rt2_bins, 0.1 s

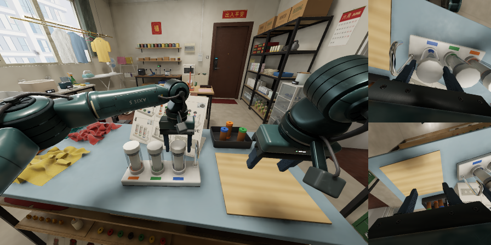R 319 -227 204, 34 -7 -94, 20 98 0, 63. L 476 -19 142, 0 -1 -100, 13 99 -1, 67. Base. Head -5 28. Camera 120 -8 433, 88 -8 -46, -9 -100 0

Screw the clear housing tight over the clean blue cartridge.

0 128 128 128 128 128 128 109 128 128 128 128 129 148 100 128 128 128 128 128
